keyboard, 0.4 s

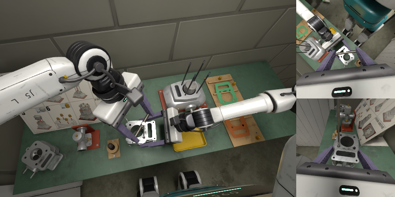R -14 644 154, -80 60 -5, -6 0 100, 98. L -12 449 130, 35 92 -19, -48 0 -88, 84. Base. Camera 708, 1 90 44, 100 -1 0

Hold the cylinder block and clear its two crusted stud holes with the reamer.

R> x10 L> d1 f1 s1 i8 j14 x3
